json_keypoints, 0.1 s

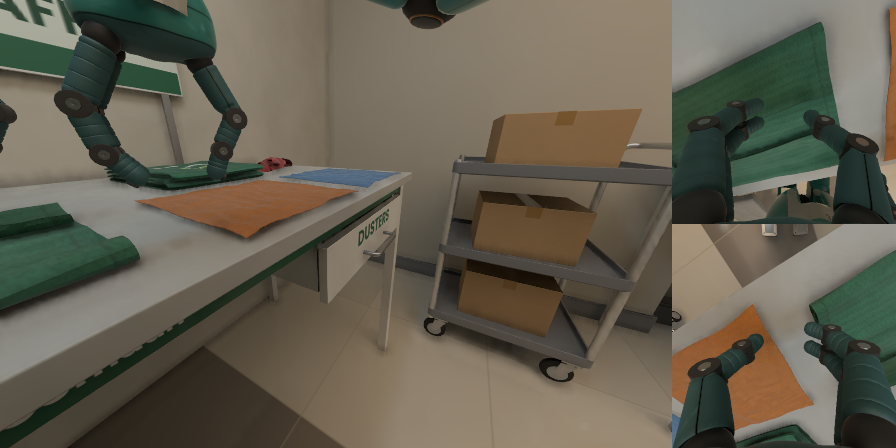R 427 -52 880, -1 4 -100, -1 100 4, 45, tips 0 -32 145, 12 30 147, -12 30 147. L 541 137 885, 0 4 -100, 1 -100 -4, 44, tips 0 31 146, 12 -30 147, -12 -30 147. Base. Head -34 20. Camera 166 -52 900, 78 -53 -34, -56 -83 0
{"right": {"points": [428.4, -56.1, 999.5, 427.9, -84.1, 878.4, 427.0, -19.3, 880.8], "thumb": [0.0, -31.7, 145.5], "index": [11.5, 30.2, 146.8], "middle": [-11.5, 30.4, 146.7]}, "left": {"points": [541.6, 132.8, 1005.2, 541.4, 105.2, 884.2, 540.8, 169.0, 886.5], "thumb": [0.0, 30.8, 145.7], "index": [11.5, -30.1, 146.8], "middle": [-11.5, -30.1, 146.8]}, "base": [0.0, 0.0, 0.000], "head": [-0.598, 0.350]}

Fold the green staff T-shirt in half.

{"right": {"points": [428.1, -39.5, 990.4, 431.4, -64.9, 868.8, 422.1, -0.9, 872.4], "thumb": [0.0, -31.9, 145.5], "index": [11.5, 30.5, 146.8], "middle": [-11.5, 29.7, 146.7]}, "left": {"points": [562.8, 118.9, 996.2, 565.9, 92.9, 874.8, 557.0, 156.2, 877.9], "thumb": [0.0, 31.0, 145.7], "index": [11.5, -29.5, 146.8], "middle": [-11.5, -29.7, 146.8]}, "head": [-0.597, 0.351]}
